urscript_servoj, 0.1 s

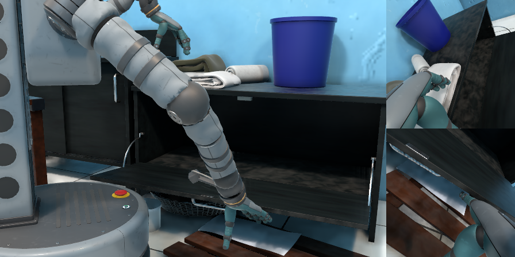R joints 48 26 -105 58 -146 12 -137, 445 -100 122, -4 -2 -100, 81 58 -4, 96, tips 15 -12 123, 27 144 97, 4 149 106, -18 145 98, -39 125 82. L joints 24 84 8 115 83 -88 24, 395 352 605, 0 0 -100, -100 0 0, 96, tips 15 12 123, 21 -106 124, 4 -106 125, -13 -107 122, -28 -104 102. Torso joints 241. Camera 27 -960 602, 32 93 -19, 95 -32 0
servoj([0.8454, 0.4471, -1.8386, 1.0189, -2.5466, 0.2065, -2.3833]) # right
rq_move(0) # right
set_thumb([0.015, -0.012, 0.123]) # right
set_index([0.027, 0.144, 0.097]) # right
set_middle([0.004, 0.149, 0.106]) # right
set_ring([-0.018, 0.145, 0.098]) # right
set_little([-0.039, 0.125, 0.082]) # right
servoj([0.4176, 1.4720, 0.1383, 2.0121, 1.4444, -1.5286, 0.4272]) # left
rq_move(0) # left
set_thumb([0.015, 0.012, 0.123]) # left
set_index([0.021, -0.106, 0.124]) # left
set_middle([0.004, -0.106, 0.125]) # left
set_ring([-0.013, -0.107, 0.122]) # left
set_little([-0.028, -0.104, 0.102]) # left
set_torso([0.241])

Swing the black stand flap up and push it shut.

servoj([0.8627, 0.5733, -1.7041, 1.2729, -2.5906, 0.3507, -2.4178]) # right
set_index([0.027, 0.147, 0.093]) # right
set_middle([0.005, 0.158, 0.095]) # right
set_ring([-0.017, 0.145, 0.097]) # right
set_little([-0.038, 0.123, 0.085]) # right
servoj([0.4137, 1.4680, 0.1443, 2.0122, 1.4416, -1.5323, 0.4262]) # left
